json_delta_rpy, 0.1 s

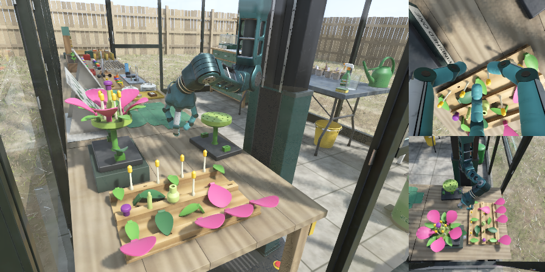R 327 -36 188, -4 -24 -97, -37 91 -20, 38, tips 0 -27 153, 23 14 152, -23 14 152. Base. Camera 704 642 509, -53 -74 -41, -82 57 4

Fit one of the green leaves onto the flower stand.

{"arm": {"position": {"x": 0.2, "y": 0.1, "z": -7.5}, "grip": 0.26}}
